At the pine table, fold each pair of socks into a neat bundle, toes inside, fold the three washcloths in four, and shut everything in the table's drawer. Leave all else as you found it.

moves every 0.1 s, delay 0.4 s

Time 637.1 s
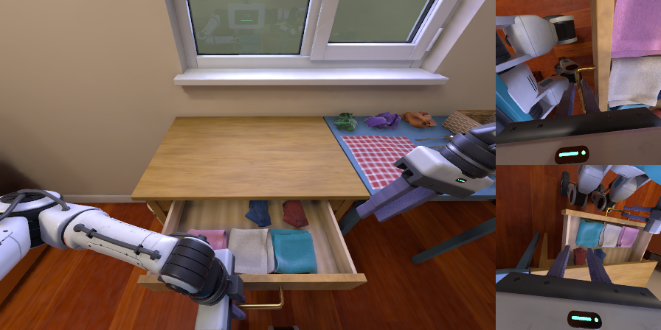C545 R568589298467594500406467500043e635529238 L495637262526596490500511599020e404569286 E500545

L500500499500500500493
hold
hold
hold
L500500500500500500493
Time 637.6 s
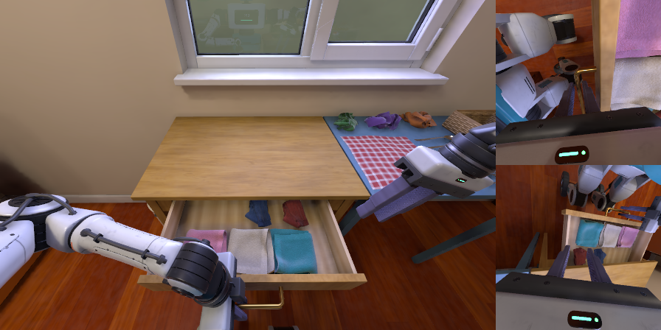C545 R568589298467594500406467500043e635529238 L495640262526596490500511599020e405571285 E500545

L500499499500500500495
L500499498500500500496
hold
L500499497500501500496
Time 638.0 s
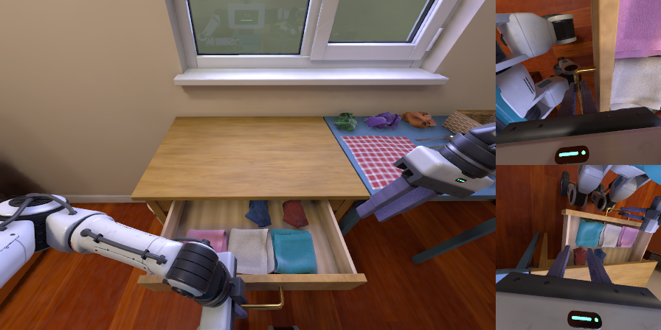C545 R568589298467594500406467500043e635529237 L495640262526596490500510599014e405571285 E500545

L500499497500502500504
hold
hold
hold
